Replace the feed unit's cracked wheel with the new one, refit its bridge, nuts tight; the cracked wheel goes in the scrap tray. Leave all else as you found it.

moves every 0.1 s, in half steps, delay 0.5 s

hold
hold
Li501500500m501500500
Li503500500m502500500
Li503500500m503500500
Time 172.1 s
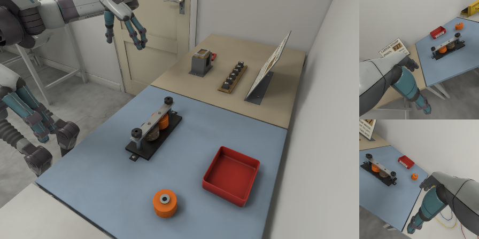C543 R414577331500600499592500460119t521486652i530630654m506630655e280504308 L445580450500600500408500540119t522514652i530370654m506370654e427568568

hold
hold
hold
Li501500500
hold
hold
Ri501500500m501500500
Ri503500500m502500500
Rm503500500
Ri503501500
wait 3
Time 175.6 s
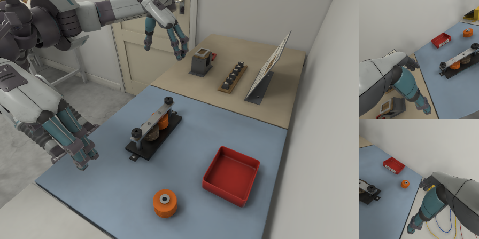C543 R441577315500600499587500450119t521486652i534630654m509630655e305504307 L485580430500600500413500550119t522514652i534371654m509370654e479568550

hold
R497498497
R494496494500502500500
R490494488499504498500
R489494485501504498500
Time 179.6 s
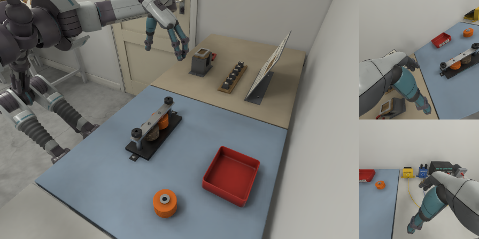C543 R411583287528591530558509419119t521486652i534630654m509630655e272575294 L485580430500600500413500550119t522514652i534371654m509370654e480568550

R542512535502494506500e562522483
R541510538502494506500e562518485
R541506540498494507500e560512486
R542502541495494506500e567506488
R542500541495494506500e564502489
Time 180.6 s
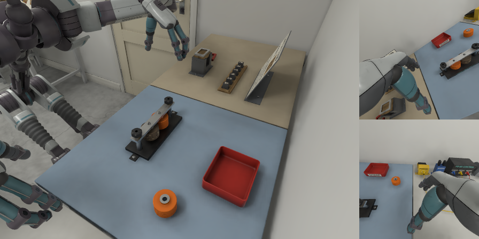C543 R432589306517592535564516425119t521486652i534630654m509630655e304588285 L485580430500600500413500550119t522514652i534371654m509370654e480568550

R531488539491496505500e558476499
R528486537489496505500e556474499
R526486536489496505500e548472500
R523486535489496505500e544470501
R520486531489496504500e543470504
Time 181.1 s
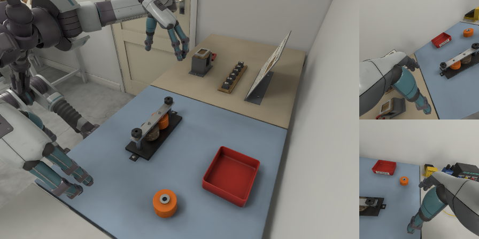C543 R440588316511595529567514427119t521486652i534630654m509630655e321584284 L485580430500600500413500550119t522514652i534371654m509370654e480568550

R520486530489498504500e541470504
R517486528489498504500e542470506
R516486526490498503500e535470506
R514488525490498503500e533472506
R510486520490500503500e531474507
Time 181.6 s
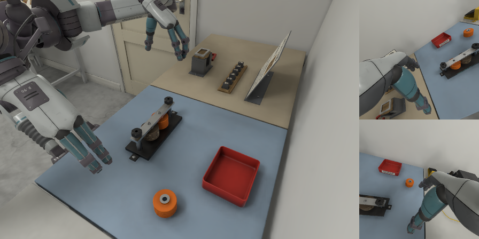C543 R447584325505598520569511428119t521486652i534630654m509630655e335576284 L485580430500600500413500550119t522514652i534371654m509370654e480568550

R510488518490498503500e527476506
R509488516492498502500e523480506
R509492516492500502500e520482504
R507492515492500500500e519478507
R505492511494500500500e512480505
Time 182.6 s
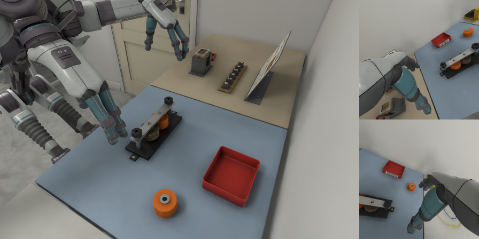C543 R453578336501600502570501429119t521486652i534630654m509630655e349563287 L485580430500600500413500550119t522514652i534371654m509370654e480568550

hold
R501502504500502500500t500502501i500497501m500497500e501488502 L502502493500510500500t500498501i500506501m500503500
R503504510500506500500t500506501i500494501m500494500e508480506 L504504484500524500500t500494501i500509501m500506500
R507508517498508501500t500509501i500491501m500491500e512480505 L507506475501540502500t500491501i500511500m500509500
R510512520500512500500t500511501i500490500m500490500e517476507 L508508466501556502500t500489501i500510500m500510500
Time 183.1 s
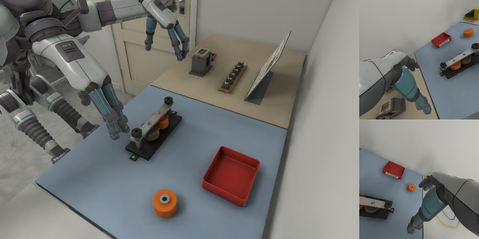C543 R454577337500600500570500429119t521486652i534630654m509630655e351562288 L485580430500600500413500550119t522514652i534371654m509370654e480568550

R512516526500516500500t500511501i500490500m500489500e529472512 L510512457500568500500t500489501i500510500m500511500
R514518531500518500500i500490500m500489500e532462517 L510512451498574501500i500510500m500511500
R515520535500522500500i500490500m500489500e538454522 L511512448498578501500i500510500m500511500
R516522539501524502500t500501498i500489500m500489500e546454526 L511512448498578501500t500499498i500511500m500511500
R516524539501524502500t500505499i500489500m500489500e546456528 L511514448499578502500t500495499i500511500m500511500
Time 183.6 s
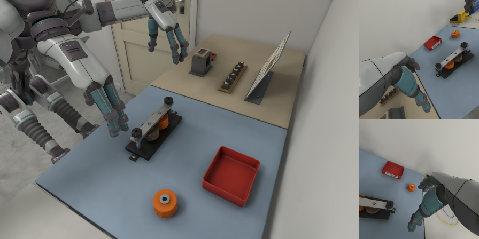C543 R456579341500600500564500423102t521496653i534618655m509619654e354558289 L486581424500600501436499577100t522504653i534385655m509381654e480571550

R517524536500522500500t500508500i500489500m500489500e540454528 L513512448499578502500t500492499i500511500m500511500
R513522529500518500500t500510500i500489500m500489500e530458524 L511512448499578502500t500490500i500510500m500511500
R510520524500514500500t500511500i500490500m500489500e526462523 L509510449498576501500t500490500i500505500m500510500
R508520519500512500500t500510500i500495500m500495500e520470519 L510514451500574500500t500489500i500504500m500505500
R507522515500510500500t500510500i500497500m500497500e517478516 L509516455500570500500t500489500m500503500
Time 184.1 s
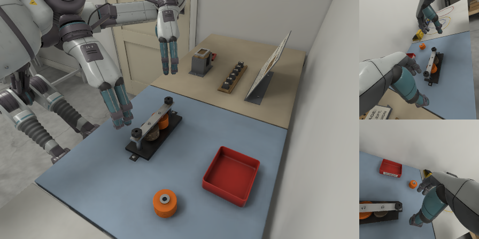C543 R460585351500600500547500412075t522506653i534601655m509602655e364547295 L489585410500600501503499600074t522494653i534402655m509399654e484578540

R505522509500506500500t500510500e509484510 L507522462500556500500t499500500i500501500m500501500
R502520506t500508499i499494499m500494499e504488507 L506528471502542499500t500491499i499506499m500507499
R499516504500502500500t500500499i500499500m500499500e503496503 L502530485502524499500t500499500i500501500m500501500
R501512502t500501500e502502499 L500526494t500495500i500499500
R501508502 L501516502499502498500t500494500i500501500m500501500
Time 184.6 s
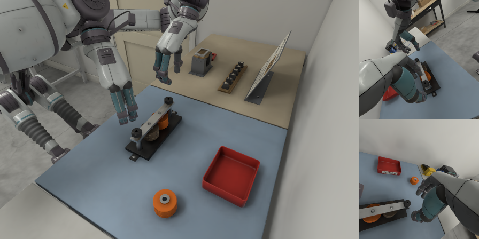C543 R462590356500600500537500407051t522519654i534591655m509591655e371537301 L491588398500600500561501579050t522480653i534410655m509409654e491583515

Lt500497500i500498500m500499500
L500500500
hold
hold
hold
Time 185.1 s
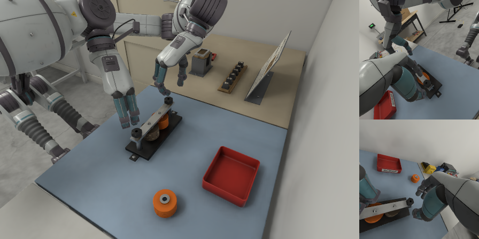C543 R463594357500600500535500406043t522525653i534589655m509589654e372536302 L492594394500600500576500565042t522474653i533412654m509412654e492586506

R508510498t500501500i500499500m500499500 L494510500t500499500
R516522497 L490520501t500495500i500502500m500502500
R524534497 L487530500t500499500i501500500m500501500
R528540496 L487534500t500501500i500501500
R520540496 L492536500
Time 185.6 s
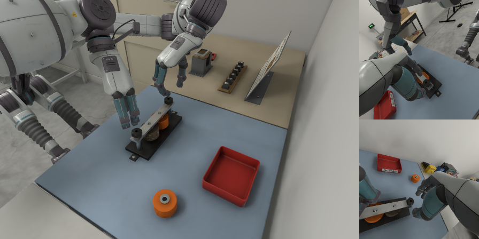C543 R463594357500600500535500406042t522526653i534589655m509589654e372536302 L492594394500600500576500565041t522473653i533411654m509411654e492586506

R510534499e508514500 L496532501
R502530499e504510499 L498526501
R500524500e501508498 L498522501
R500514500 L500514500
hold
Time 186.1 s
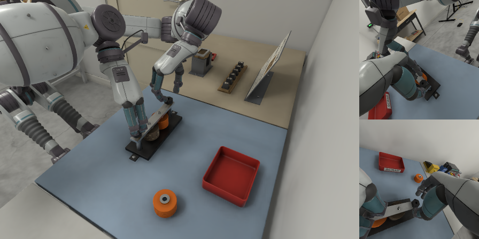C543 R468603356499600500535500406040t522527653i534588655m509588654e376541302 L489602394500600500576500565040t521472653i534412654m509412654e491591508

hold
Rt500502500i500498500m500498500 Lt500499500i500501500m500501500
Rt500505500i500494500m500495500 Lt500495500i500505500m500505500
Rt500508500i500491500m500492500 Lt500492500i500508500m500508500
Rt499510500i500494500m501500500 Lt500490500i500510500m500510500
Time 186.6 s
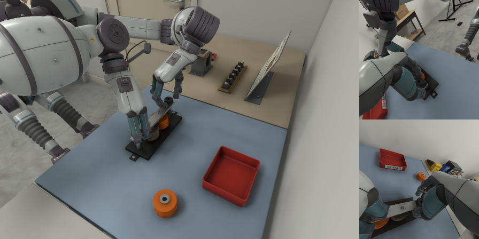C543 R469608356500600500535500406040t522527653i534588655m509588654e377543302 L489607394500600500576500565040t521472653i533412654m509412654e490593509

Rt499504500i500494500 Lt500498500i500501500m500501500
Rt500504500m500502499 Lt500495499i499502499m500501499
Rt500502499i500498499m500497499 Lt501489497i499504498m500503498
Rt501508497i499496498m499493498 Lt501487496i499506498m500505497
Rt501513496i499493498m499490498 Lt501486496i499508498m500508497
Rt501510497i499495498m500492498 Li499509498m500507498
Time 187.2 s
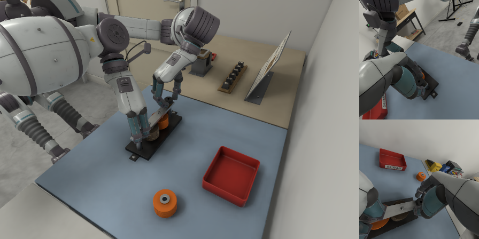C543 R468608356500600500535500406025t521537653i534579655m509586655e377543302 L489607394500600500576500565026t521465653i534419655m509420655e490593509

Rm500493498
Rt501511497i499495499m500492498
Rt501512497
Rt501513496i499494498m500491497
Rt501514496
R498500501502492499500t501517495i499492497m499489496 L498500501500494500500t502483495i499510497m499508497
R497498503502460499500t502528490i498487496m499484494 L498500501500460500500t503473491i498515496m499513495
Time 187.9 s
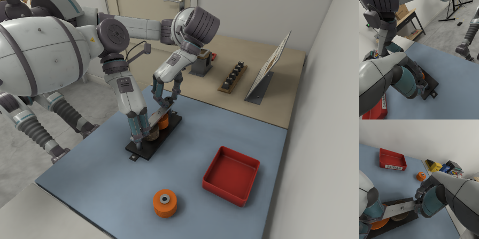C543 R469608356500600500535500406020t522540652i534576654m509585655e377543302 L489607394500600500576500565023t521463653i534419654m509420654e490593509

R495496504500424500500t503529489i498487496m499483494e428512462 L498498499502424499500t504470489i498516495m499514494
R494496502500408500500t502530488i498488496m500482493 L496498501499408498500t504469488i497516495
R498496501501408498500t502529489m500481493e407528455 L496498501498406499500
R499496498503410497500t502528489i498490496m500482493 L498498499498408499500
R501496498504410499500t502526490i498492497m500483494e422522472 L498498499498412499500t505469488
R503496497504414499500t502524491i498494498m500485495e437512480 L498498499498416499500e499494509
R506494498503422497500t501522492i499496499m500486495 L499498496498420499500
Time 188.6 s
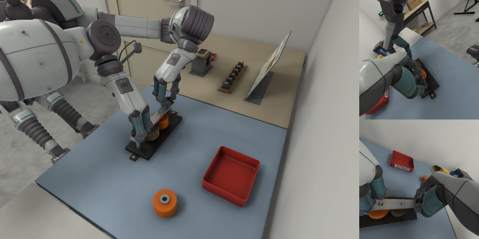C543 R468608357499600499567500426017t522541652i534573653m508585654e365546295 L489607394500600501547499588021t521463652i534420654m508422653e489592520

R508494498503426497500t501522493i499497499m500488496 L499498496499424498500
R508494498503426497500t500522493m500490496e488524493 L499498496499428498500
R508494500503426497500t499522493i499498499e503526497 L501498496499428498500
R510494499504428499500t496521494i500499500m500493498e518532499 L501498496502428499500
R510496497502426499500m500495498e532532503 L501498496502426499500
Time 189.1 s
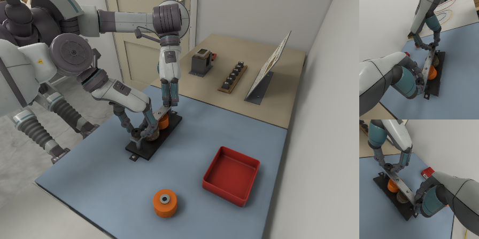C543 R467608356499600499600501505017t522538653i533571653m509582654e347552288 L489607395500600500461500592021t521463652i534420654m508422653e487589528

R511496496502424499500t497521494i500497499m500495498e549532508 L501498496501424498500
R512496498502422499500t496519494i500498499m499496498e560532513 L503498495501422498500e513464419
R515496500502418499500t495517495i500499500e573528519 L503498495502418499500e512420423
R513496500502434499500m500498499e565518520 L503498495502434499500e508410443
R513496502502466499500t491516495 L503498497502468499500
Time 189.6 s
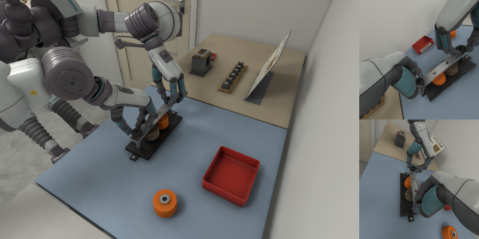C543 R466608356499600499579501561017t527537654i533570653m509578653e349559288 L488607395499600500415499553021t520462652i534420654m508422653e490587516

Ri499499499 L504496499502492499500
Rm500499500
Rt490515496
R509496503500494500500t495508498i500499500 L504498499500494500500t503484496i499508498m500507498e500482494
R504498501500486500500t500501500i500499500m500500499 L504496499500486500500t500499500i500500501m500501500e498458488
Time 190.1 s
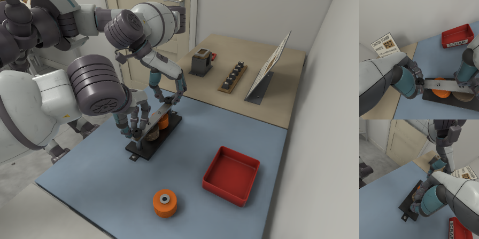C543 R466608356500600500526500596017t533536654i533571653m509577652e361565290 L488607394500600499400500491021t519462652i534420654m508422653e493573501

R504498501500484500500t500499500i501500500m500501500 L504496499500486500500t500501500i500499500m500499500e498456486
R504498501498494501500i500501500 Le498466494
R502498501499522502500t498500500m500502500 L502498499502522499500t501499499i500499499m500499499e496460528
R502498501501560502500t497500500i500502500m500502500 L502498499502560501500i500498500m500498500
R501498502500582500500t496496499i500506500m500505500 L501498502501582502500t501503499i500495500m500495500e491496595
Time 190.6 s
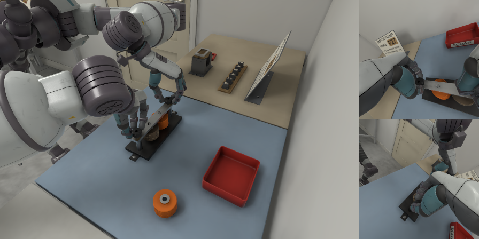C543 R466608356500600500520500598018t534536654i533572653m509577652e362566291 L488607394500600500401500485023t520464653i534420655m508421654e493569500

R501502502500584500500t491494499i500513500m500509501e436472484 L499502504498584501500t501505500i500495500m500494501
R501498502500578500500t491495500i500513501m500508502 L503498503498580501500t501506501m501495501e488532585
R500500500501576498500t492498500i500508501m500504502 L502500501499576502500t501503501
R500500500501574498500i500502501 L502500501499574502500
R500502500500572500500t497501500 L501502502498574501500e485518561
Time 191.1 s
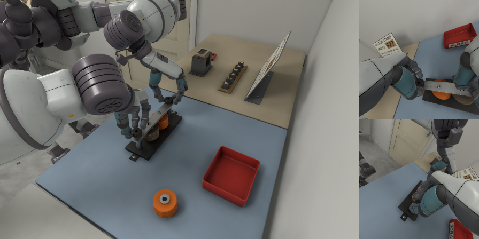C543 R467608356499600500545501590023t533533654i534574653m509579652e355563289 L488607394500600501401500511027t520466652i534418654m508419653e491562510

R501500502498572501500e503482503 L502500501496574501500
R501500504498576501500e521514502 L502500501497576503500
R502504501500580500500e540544502 L504502499499580502500e495516518
R504504499498580501500e556550506 L504502499499582502500
R502500499498580501500 L504500499499580502500e505530482
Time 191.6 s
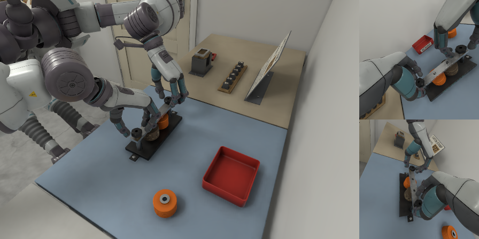C543 R467607356500600500592500538038t523528653i534587655m509587655e345554288 L488607394500600501432499574038t521472653i534413654m509414654e488569528

R500502500498582501500 L502502499501580502500e511560461
R502500501496586501500t500504500i500496500m500497500 L502500499501586502500t500496500i500502500m500503500e514580437
R502502501497594503500t500507500i500493500m500493500 L502504499501594502500t500493500i500505500m500507500
R504500501497590503500t500506500i500494500m500499500 L501504498501592502500t500490500i500508500m500505500
R502500501497564503500t500505500i500494500m500500499e571476539 L499500498501564502500t500496500i500506500m500505500
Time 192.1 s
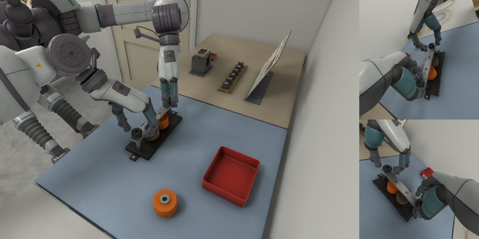C543 R467608356500600501595501469038t522529653i534587655m509587655e356560289 L489606394501600500498500600038t521472653i534413654m509414654e487574531

R498500501497534503500t500505500i500495500 L498498499502534501500t500501500i500501500m500505500
Rt500501499i500499499m500497499 Lt501490497i499503499m500505498
R496500501498488501500t501511497i499495498m499491498 L500500500502488499500t503473491i498511497m499511495
R498500501500448500500t502523491i498488495m499485495e451498475 L500500500500448500500t504460484i497518494m499516492
R496498501500416500500t504536485i497482494m499480492 L498498501500416500500t503465487i498516495m499515493
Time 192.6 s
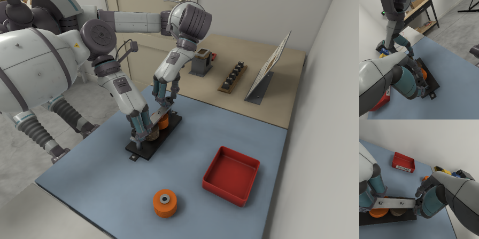C543 R469608356501600501545501411028t522535653i534580655m509586655e376555299 L489607394500600499569500572026t521465653i534419654m509419654e491586514

R494496500500406500500t504538483i498483494m499479492 L496498501499406498500t503467488
R496496499501410498500t503537483m499478491e409524463 L498498499498410499500t505464486i497518494m500517493e486476563
R497496497501412498500m500477491 L498498499498414499500t506463485
R498496494501414498500t498530486i498490496m500479491 L498498499498416499500t505465487i497515495m500515494
R500494492504416499500t495524490i499496499m501482494e440524481 L499498498499418498500t505469489i498514496m499514494
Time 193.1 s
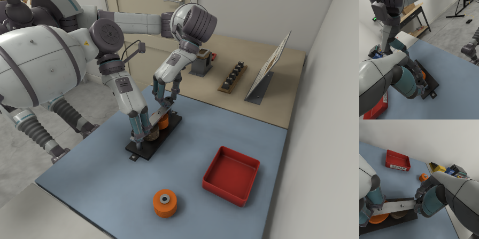C543 R468608357499600500565500424018t523541652i533574653m508585654e369555295 L489607395500600501548499587021t521462652i534420654m508422654e490585521

R501494491504418499500t493521492i499499500m500485495e454518487 L499498498500420500500t505471489i498513496e504476493
R504494493503422497500t492518493i499500500m501487495e472520492 L499498498500420500500t505473490i498512496m499513494
R504494493503422497500t490514495i500502501m501489496 L499498498499422498500t505474491i498511496m500512495
R506494492502422499500t489511496i500504501m501491497 L499498496501422498500t505475492
R508494493502422499500t495509497i500502501m500493498e533552505 L501498496501422498500
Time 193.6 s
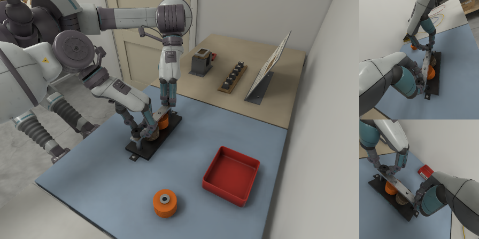C543 R467608357499600499600501496008t529546651i533567651m508583654e350561288 L489607395500600501470499596021t520463653i534421654m509422654e487580531

R508496493502422499500t495509497i500502500m500494498e547566511 L501498496502422499500m499512495e516478424
R508498493502416499500t494509497i500501500m500496498e559552515 L501498498502416499500
R509498495502408499500e574530523 L501498498504410499500
R510496497502426499500t492510497 L501496498504428499500t505473491m499513495
R510496499500462500500t492513496i500498500m499495498 L501498498504464499500t506472490i497512496
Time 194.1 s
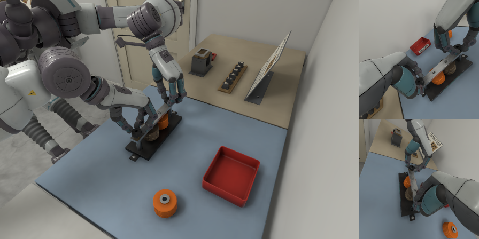C543 R466608357499600499582501557013t528542652i533570652m509581654e349570287 L488607395499600499418500557021t520463653i534421654m509421654e490576520

Rt492516495i499497499m499494498
Ri499496499 Lm500513494
Ri499497499m500495498 Lt506471490i498513496
Rt495508498i500499500m500498499 Lt502485496i499507498m500507497
Rt499500500i501500500m500501500 Lt499500500i500501500m499500500
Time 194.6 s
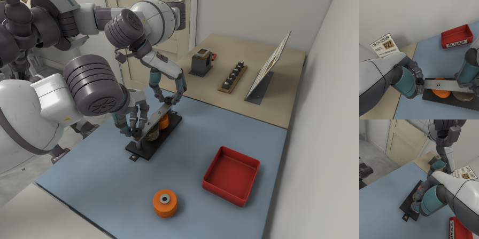C543 R466608355500600501527500596014t532541653i533572653m509579653e362578291 L488607394500600499400500492021t519463653i534421654m508421654e493573501

Rt500499500i500501500 Lt500501500i500499500
Rm500501500 Lm500499500
Rt497500500i500502500m500502500 Lt500500499i500499500
Rm500502500 Li500498500m501498500
Rt495496499i500506500m500505500 Lt500503500i500495500m500495500
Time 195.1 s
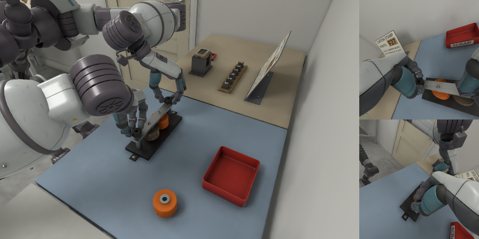C543 R466607356499600500525500597014t533541653i533571653m509579653e363578291 L488607394500600500400500490022t521463653i534420654m508421654e493573501

Rt489491500i500511501m500508501 Lt501506500i500494500m500493500
Rt486490500i500511501 Lm501495500
Rt484492500i501508501m500503501 L500500500t501503500i500499500
Rt487495499 Lm501499500
Rt496500500
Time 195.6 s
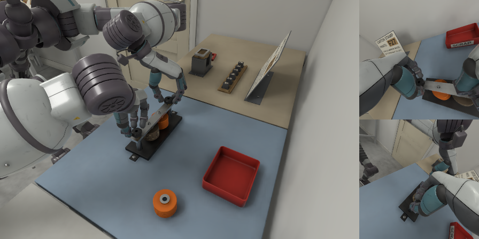C543 R466607356500600500525500597019t536537653i533574653m509581653e363578291 L488606394500600500400500490027t520466653i534418654m508419654e493573501

Rt502502500m500499500
Rt505503500
Rt503502500
hold
hold
